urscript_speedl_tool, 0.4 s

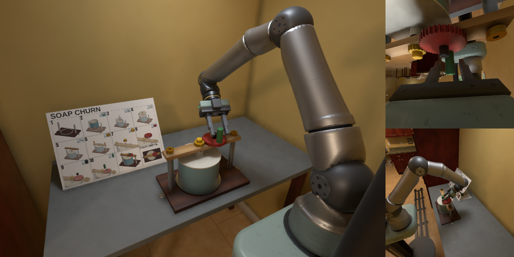R 100 368 661, 17 64 -75, 98 0 22, 42. Camera 1401, 1 47 88, 100 -1 0

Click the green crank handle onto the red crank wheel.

speedl(in_tool([-0.074, 0.000, -0.062, 0.00, 0.00, 0.00]), a=5)
rq_move(157)
